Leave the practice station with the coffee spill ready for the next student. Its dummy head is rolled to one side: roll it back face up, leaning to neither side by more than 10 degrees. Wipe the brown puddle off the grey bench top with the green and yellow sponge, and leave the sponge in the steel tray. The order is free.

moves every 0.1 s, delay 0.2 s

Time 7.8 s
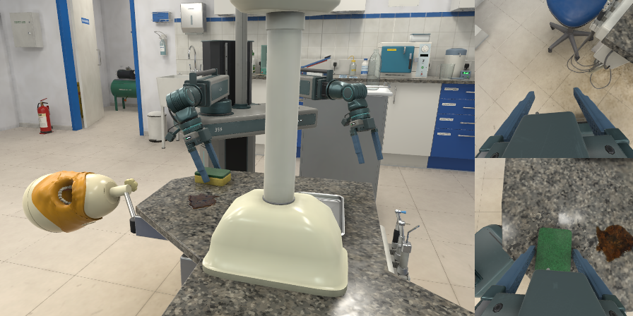C517 R482591505539591484463500407069e462534540 L616591548521591464413500450080e590534592

hold
hold
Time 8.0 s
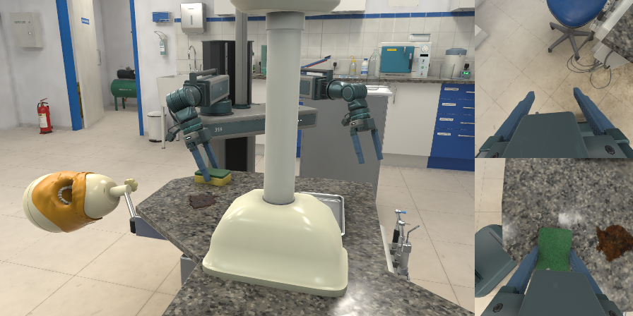C517 R482591505539591484463500407058e462534540 L616591548521591464413500450080e590534592

R501496495499501497497
R502494488498504495500
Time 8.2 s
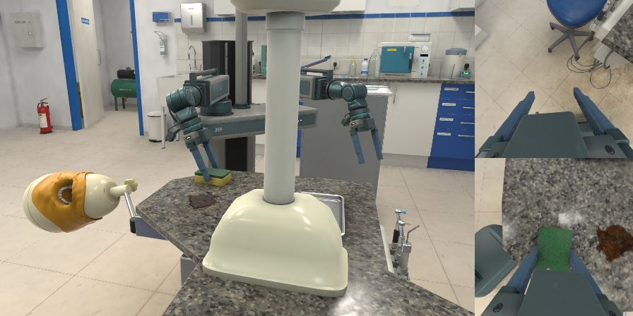C517 R482591505539591484463500407058e462534540 L616591548521591464413500450080e590534592

R502492481497508493500
R502491479496512493497
